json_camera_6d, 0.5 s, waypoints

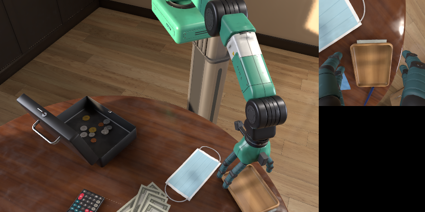R 250 193 895, 0 71 70, 93 -25 26, 126, tips 18 -72 147, 18 74 147, -18 73 147, -18 -74 147. Camera 821, 0 -71 -70
{"arm": {"position": [0.250, 0.193, 0.895], "rotation": [-0.363, -0.654, 0.664, 0.932, -0.255, 0.259], "gripper": 0.126, "thumb": [0.018, -0.072, 0.147], "index": [0.018, 0.074, 0.147], "middle": [-0.018, 0.073, 0.147], "ring": [-0.018, -0.074, 0.147]}}

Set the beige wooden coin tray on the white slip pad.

{"arm": {"position": [0.242, 0.105, 0.858], "rotation": [-0.364, -0.654, 0.663, 0.932, -0.255, 0.259], "gripper": 0.126, "thumb": [0.018, -0.074, 0.147], "index": [0.018, 0.074, 0.147], "middle": [-0.018, 0.075, 0.147], "ring": [-0.018, -0.074, 0.147]}}
